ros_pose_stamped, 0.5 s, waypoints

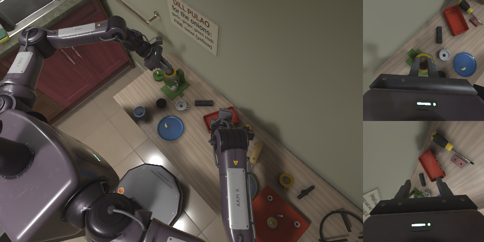R 533 -242 200, 52 25 -82, -74 -34 -57, 68. L 610 116 175, 28 -48 -83, -86 -51 1, 20. Base. Camera 237 -373 952, 24 32 -92, 62 -78 -11
right_pose: {position: {x: 0.5330, y: -0.2416, z: 0.1998}, orientation: {x: -0.804, y: 0.513, z: -0.159, w: 0.256}}
right_gripper: {position: 0.0675}
left_pose: {position: {x: 0.6098, y: 0.1164, z: 0.1748}, orientation: {x: 0.831, y: -0.473, z: 0.253, w: 0.147}}
left_gripper: {position: 0.0196}
base: {forward: 0.0000, left: 0.0000, turn_left: 0.000}

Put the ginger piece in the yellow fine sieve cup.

right_pose: {position: {x: 0.5330, y: -0.2419, z: 0.1997}, orientation: {x: -0.804, y: 0.513, z: -0.159, w: 0.256}}
left_pose: {position: {x: 0.6098, y: 0.1163, z: 0.1653}, orientation: {x: 0.832, y: -0.472, z: 0.253, w: 0.146}}
left_gripper: {position: 0.0296}
